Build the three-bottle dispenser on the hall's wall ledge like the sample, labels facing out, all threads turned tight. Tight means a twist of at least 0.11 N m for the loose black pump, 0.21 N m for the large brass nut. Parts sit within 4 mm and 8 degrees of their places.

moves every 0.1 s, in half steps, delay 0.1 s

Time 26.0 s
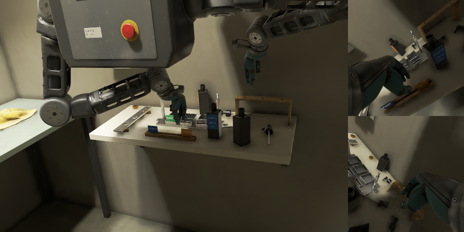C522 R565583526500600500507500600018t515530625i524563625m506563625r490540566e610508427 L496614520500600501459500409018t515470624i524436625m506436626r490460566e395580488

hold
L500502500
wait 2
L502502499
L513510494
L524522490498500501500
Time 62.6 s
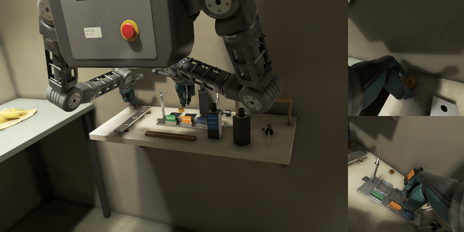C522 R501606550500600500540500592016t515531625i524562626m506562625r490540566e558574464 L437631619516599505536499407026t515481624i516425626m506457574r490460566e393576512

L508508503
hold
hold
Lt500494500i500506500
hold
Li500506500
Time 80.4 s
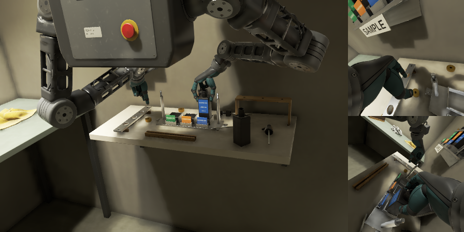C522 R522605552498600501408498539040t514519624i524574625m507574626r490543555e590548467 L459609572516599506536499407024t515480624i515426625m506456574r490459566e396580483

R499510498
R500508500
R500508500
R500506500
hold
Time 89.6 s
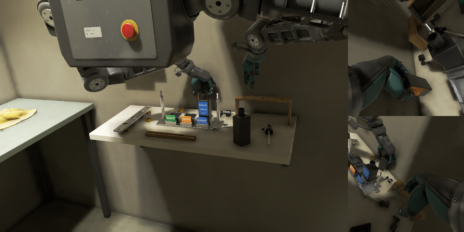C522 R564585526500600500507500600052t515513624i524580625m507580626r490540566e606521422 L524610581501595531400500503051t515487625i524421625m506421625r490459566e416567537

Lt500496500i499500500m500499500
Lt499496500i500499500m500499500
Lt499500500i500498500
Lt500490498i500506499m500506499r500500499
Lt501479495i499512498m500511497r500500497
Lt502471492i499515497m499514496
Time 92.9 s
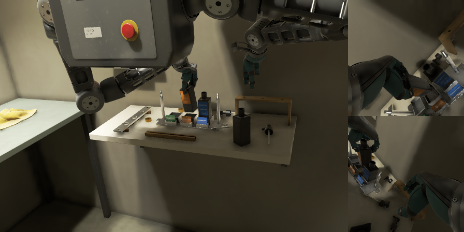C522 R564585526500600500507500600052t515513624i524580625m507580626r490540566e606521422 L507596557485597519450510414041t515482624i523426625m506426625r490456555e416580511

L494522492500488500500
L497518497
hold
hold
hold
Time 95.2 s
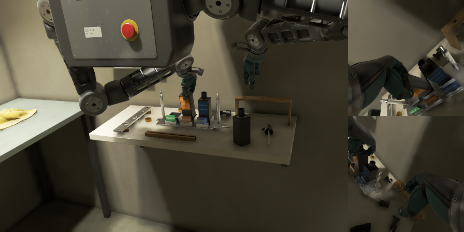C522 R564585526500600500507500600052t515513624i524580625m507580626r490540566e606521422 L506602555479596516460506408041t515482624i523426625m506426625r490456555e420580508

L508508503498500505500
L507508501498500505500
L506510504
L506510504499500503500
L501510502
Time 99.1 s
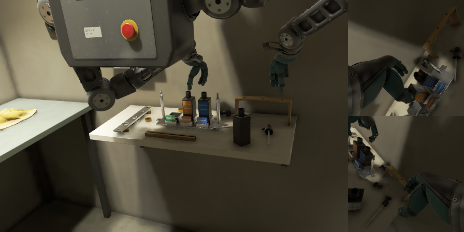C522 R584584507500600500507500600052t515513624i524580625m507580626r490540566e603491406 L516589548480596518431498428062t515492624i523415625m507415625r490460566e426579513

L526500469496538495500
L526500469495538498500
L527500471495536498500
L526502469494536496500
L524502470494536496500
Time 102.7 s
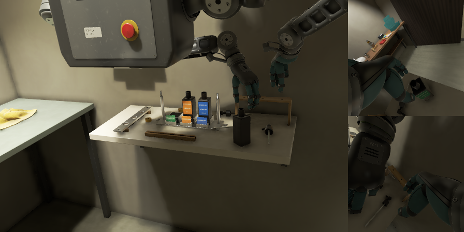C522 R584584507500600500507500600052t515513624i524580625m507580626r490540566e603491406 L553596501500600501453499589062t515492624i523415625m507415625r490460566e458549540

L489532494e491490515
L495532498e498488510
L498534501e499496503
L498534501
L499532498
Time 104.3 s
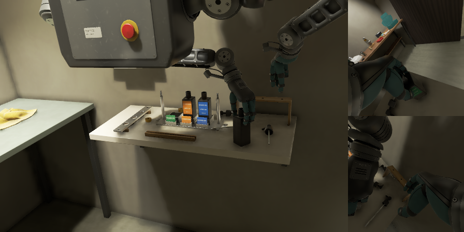C522 R584584507500600500507500600052t515513624i524580625m507580626r490540566e603491406 L551610500500600501453500588045t515484624i523423625m507424625r490460566e456549542

Lt500501500i501500500m500502500
Lt500490498i500504499m499504498r500500499
Lt501478495i499509498m499509497r500500497
Lt502470492i498514497m499513496
Lt502472493r500500497
Lt502472493i499516497m500515496r500500497
Lr500500497
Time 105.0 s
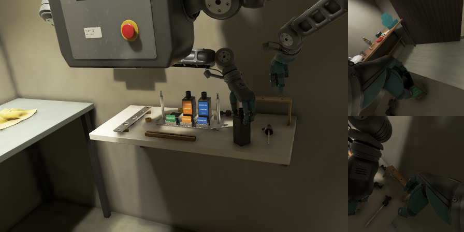C522 R584584507500600500507500600052t515513624i524580625m507580626r490540566e603491406 L551610500500600501453500588040t515481624i523425625m506426625r490460563e456549542

Li499515497m500514496r500500497
L500496500499498498500
L497482503499496498500t503471492r500499497
L491470510500490500500
L479466522500480500500
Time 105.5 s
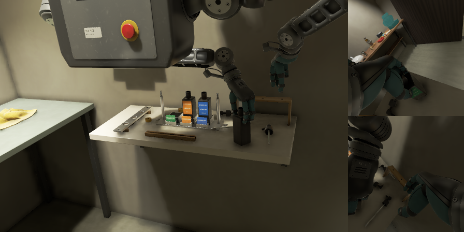C522 R584584507500600500507500600052t515513624i524580625m507580626r490540566e603491406 L551609500501600500452500588040t515482624i524426625m506426625r490460559e455549543

L468470532497470499500r500499499
L461472537497464499500
L464470538497462499500
L464470538496462500500r500499499e437490530
L462470538496462500500
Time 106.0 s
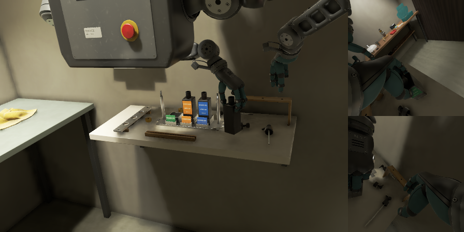C522 R584584507500600500507500600052t515513624i524580625m507580626r490540566e603491406 L544601507502600499433501574040t515481624i524426625m506426625r490458557e441548552

L462470538497462499500
L462472538498462501500
L462472538498462501500
L462472538497462499500
L462472538497462499500
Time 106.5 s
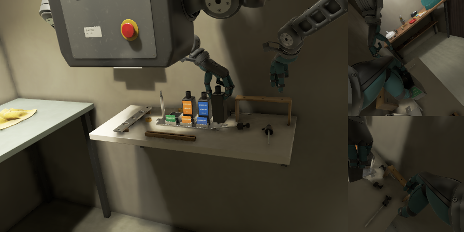C522 R584584507500600500507500600052t515513624i524580625m507580626r490540566e603491406 L533592518503600497409504542040t515481624i524426625m506426625r490457556e424546557

L461472537497462499500
L462470538497462499500
L462470538497462499500
L461470537497464499500
L461472537497464499500
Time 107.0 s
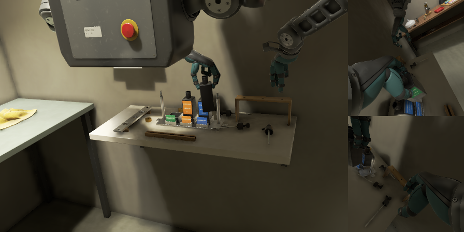C522 R584584507500600500507500600052t515513624i524580625m507580626r490540566e603491406 L523585528505600496401505511040t515481624i524426625m506426625r490457556e408546557

L462472538499462498500
L463472536499462498500
L463470536499462498500
L462470538499462498500
L462472538499462498500e469488498
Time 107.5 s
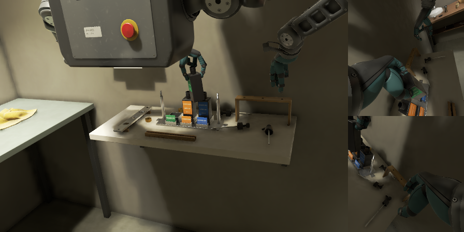C522 R584584507500600500507500600052t515513624i524580625m507580626r490540566e603491406 L512576539509600497404507472040t515481624i524426625m506426625r490457556e397545555

L461472537499462498500
L461470537501462497500
L463470536499464498500
L468472540499462498500
L472472545499462498500
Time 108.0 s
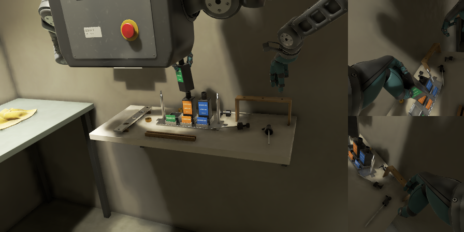C522 R584584507500600500507500600052t515513624i524580625m507580626r490540566e603491406 L502568549512599500420509441040t515481624i524426625m506426625r490457556e389542554

L473472547499462498500
L473470547501462497500
L469480544501462497500
L467500539499464498500
L466542522499472498500e473506483
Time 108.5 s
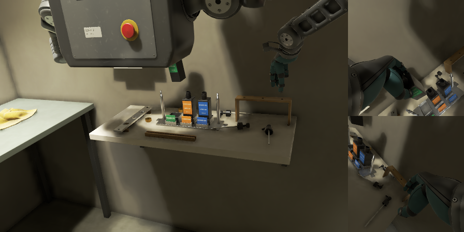C522 R584584507500600500507500600052t515513624i524580625m507580626r490540566e603491406 L495562560513599503443510418040t515481624i524426625m506426625r490457556e387541554

L467582504500482500500e462512473
L476604495500492500500e466522467
L490606498e477526468
L499604498e491526474
L500596500e497524477
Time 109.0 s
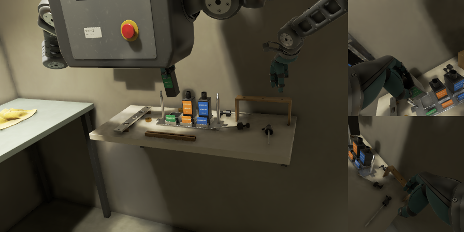C522 R584584507500600500507500600052t515513624i524580625m507580626r490540566e603491406 L487582564514599505460510409040t515481624i524426625m506426625r490457556e379545548

L500576500e499520483
L500550500e501514488
L500524500e501506493
Le501502497
L500500500
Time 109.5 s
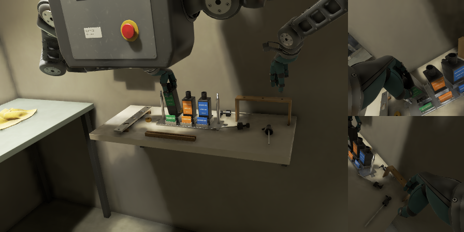C522 R584584507500600500507500600052t515513624i524580625m507580626r490540566e603491406 L487599564514599505460510409040t515481624i524426625m506426625r490457556e379550544

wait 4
L500502500
L502506499498502501500
L503510501496504502500
L501510502
L498508501
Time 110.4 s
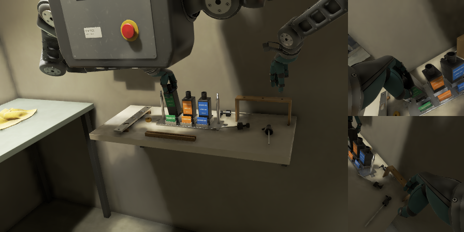C522 R584584507500600500507500600052t515513624i524580625m507580626r490540566e603491406 L488601564513599504458509410040t515481624i524426625m506426625r490457556e379550544

L494504496
L491502495
L495502498499500503500
L503502503497500508500
L511502504496500511500
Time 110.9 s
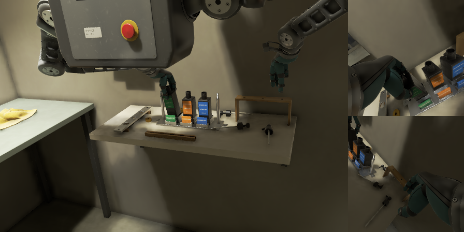C522 R584584507500600500507500600052t515513624i524580625m507580626r490540566e603491406 L486602563513599503458509410040t515481624i524426625m506426625r490457556e378550543

L512504503496500511500
L511506504496500511500
L510508502497500508500
L508508503496500506500
L508508503496500506500
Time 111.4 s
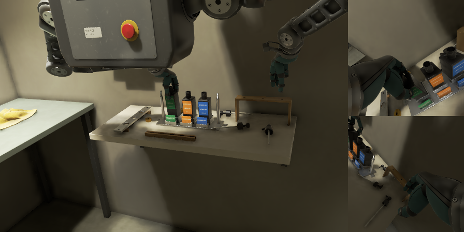C522 R584584507500600500507500600052t515513624i524580625m507580626r490540566e603491406 L489603564504600500457501410040t515481624i524426625m506426625r490457556e384551545

L506508504
L505510502499500503500
L503510501
L501510502
L500510500
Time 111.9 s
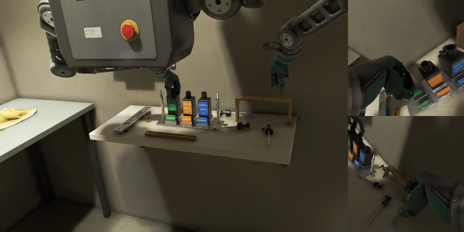C522 R584584507500600500507500600052t515513624i524580625m507580626r490540566e603491406 L490606565500600498457498410040t515481624i524426625m506426625r490457556e387553546

L500510500
L500510500
L500508500
L500504500
hold
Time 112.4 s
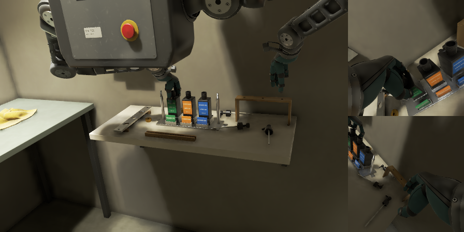C522 R584584507500600500507500600052t515513624i524580625m507580626r490540566e603491406 L490608565500600498457498410040t515481624i524426625m506426625r490457556e387553545

hold
Lt502481496i499510498m500509497
Lt501495500i500502500m500502500
Lt500501500i500498500m500499500
Lt500503500i500496500m500496500
Lt500505500i500494500m500494500r500500501
Li500495500m500494500r500501505
Lt500502500i500498500m500497500
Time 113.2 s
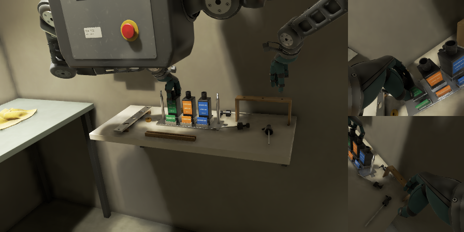C522 R584584507500600500507500600052t515513624i524580625m507580626r490540566e603491406 L490609565500600498457498410050t515487624i524421625m507421625r490457557e387553545

Lt500499500r500501505
Lr500501505
Lr500501505
hold
hold
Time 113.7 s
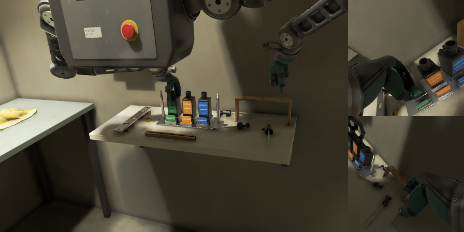C522 R584584507500600500507500600052t515513624i524580625m507580626r490540566e603491406 L490609565500600498457498410052t515487624i524420625m507419625r490459565e387553545

L500480500e501490508
L499456498t500501500i500498500m500499500e499484513
L495434498500502500500e494478516
L489426494500508500500i500499500e485472515
L474442490501520502500t500501500
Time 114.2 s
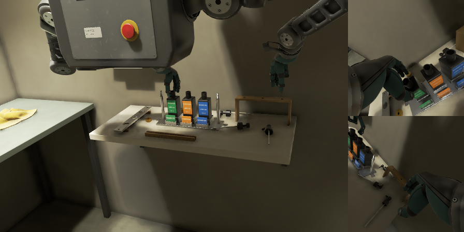C522 R584584507500600500507500600052t515513624i524580625m507580626r490540566e603491406 L490601564500600498457498410053t515487624i524419625m507419625r490459566e387550547

L459472481501532502500
L450498476500536500500
L448512475500538500500
L448516477500538500500
L448518477498538501500
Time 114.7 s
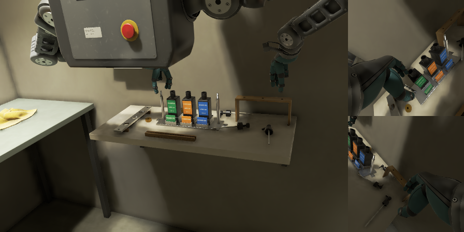C522 R584584507500600500507500600052t515513624i524580625m507580626r490540566e603491406 L478594559499600499431499427054t515488625i524419625m507419625r490459566e371540546

L450518481498538501500
L453518488499538498500
L456518493499538498500
L456518500500538500500
L458518510500538500500
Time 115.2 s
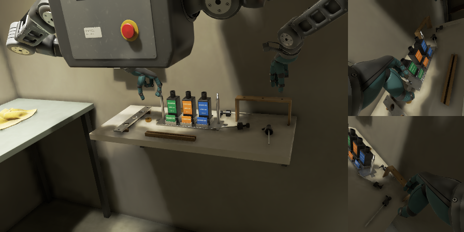C522 R584584507500600500507500600052t515513624i524580625m507580626r490540566e603491406 L465599555500600499410499456054t515488625i524419625m507419625r490459566e356526539

L462518517498538501500
L465518524500538500500
L465518531500540500500
L466518537501540502500
L471516543500538500500
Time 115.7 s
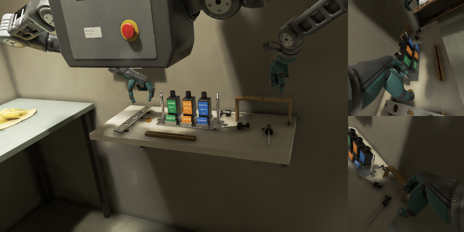C522 R584584507500600500507500600052t515513624i524580625m507580626r490540566e603491406 L455604561499600499400499490054t515488625i524419625m507419625r490459566e352519537

L474516546500538500500
L473516549500540500500
L473516549500540500500
L474520546500538500500
L478532540500532500500
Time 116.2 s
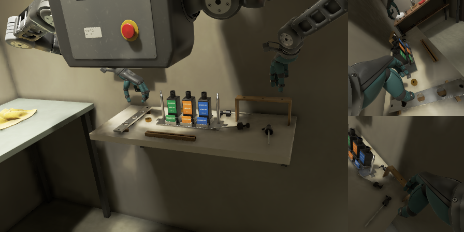C522 R584584507500600500507500600052t515513624i524580625m507580626r490540566e603491406 L447608574499600499403499526054t515488625i524419625m507419625r490459566e356521541

L483544531500524500500
L489550516500514500500e524520516
L496544506
L499524503
hold
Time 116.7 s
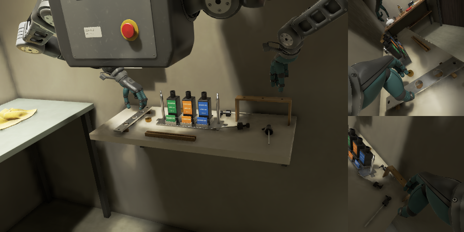C522 R584584507500600500507500600052t515513624i524580625m507580626r490540566e603491406 L444619580499600499408500540054t515488625i524419625m507419625r490459566e362527545

hold
L500500500
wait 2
L494512487
L490526476502502499500
L488536477
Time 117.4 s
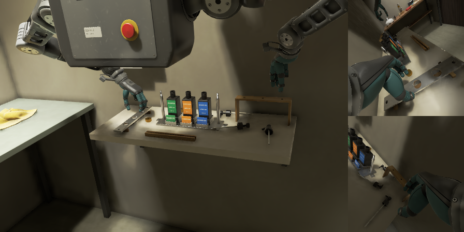C522 R584584507500600500507500600052t515513624i524580625m507580626r490540566e603491406 L443621578499600499408500540054t515488625i524419625m507419625r490459566e362528545

L491536484501500497500
L496534491
L498530495
L502518499
hold
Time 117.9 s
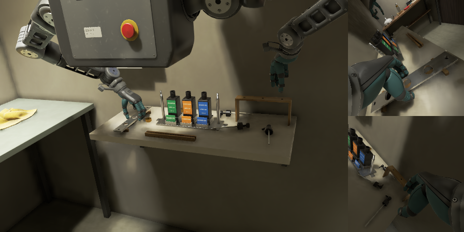C522 R584584507500600500507500600052t515513624i524580625m507580626r490540566e603491406 L442630575501600500409500541054t515488625i524419625m507419625r490459566e362531543

hold
Lt500495500i500505500m500505500
hold
Lt500495500i500505500m500505500
Lt500496500i500505500m500505500
Lt500496500i500505500m500505500
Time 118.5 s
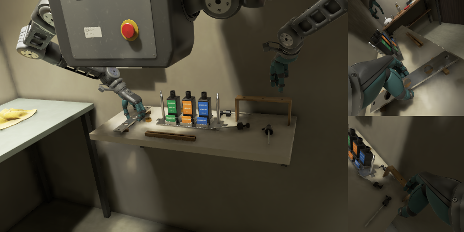C522 R584584507500600500507500600052t515513624i524580625m507580626r490540566e603491406 L442630575501600500409500540045t515483625i524423625m507423625r490459566e363531543

Lt500496500i500505500m500505500
Lt500496500i500505500m500505500
Lt500494499i499503499m500503499
Lt501481495i499508498m499508497r500500498
Lt503469490i498514496m499513495r500500497
Lt503467489i498516496m499515495
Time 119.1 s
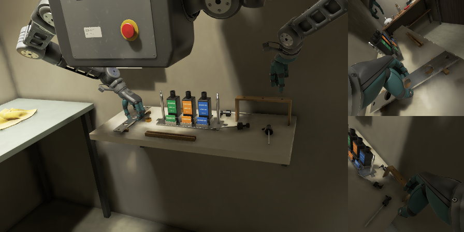C522 R584584507500600500507500600052t515513624i524580625m507580626r490540566e603491406 L442630575501600500409500540036t515479624i524429625m507429625r490459566e363531543

Lt503467489i498518495m499517494r500500497
Lr500500497
hold
Lr500500497
L500496500
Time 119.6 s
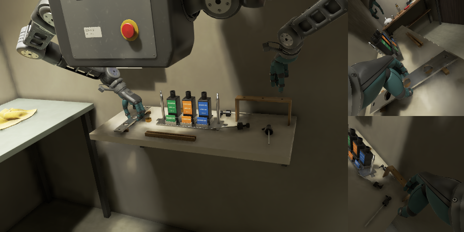C522 R584584507500600500507500600052t515513624i524580625m507580626r490540566e603491406 L442631575501600500409500541034t515478624i523429625m506429625r490459561e363531543

L503482497500496500500
L509468490500492500500r500499498
L522462475500482500500
L535460461500472500500
L540460452500466500500r500499499
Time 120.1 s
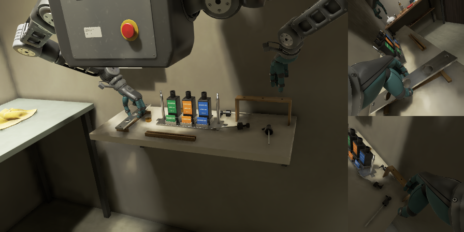C522 R584584507500600500507500600052t515513624i524580625m507580626r490540566e603491406 L443626573500600500407500536034t515478624i523429625m506429625r490459558e360528542

L542462451500464500500
L544462450499462498500
L544462450499462498500
L543460453499464498500
L544460457500464500500
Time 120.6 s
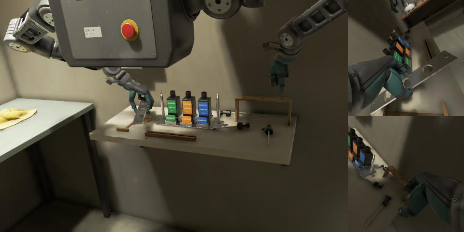C522 R584584507500600500507500600052t515513624i524580625m507580626r490540566e603491406 L455615559500600501400500501034t515478624i523429625m506429625r490458556e355523539

L547460464498462501500
L551462471499462498500
L550462480499462498500
L552460484500462500500t502466488m500516494r499499499
L555460491500462500500e543546518
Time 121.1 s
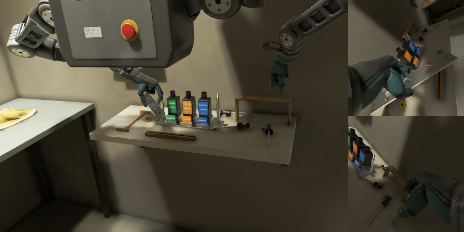C522 R584584507500600500507500600052t515513624i524580625m507580626r490540566e603491406 L468605550501600500405501468034t515478624i523429625m506429625r490458556e358530539

L556460497500462500500e551548521
L557460506500464500500e560550522
L559462509499464498500e571552521
L561462515500464500500e580550524
L563462518500464500500e589546524
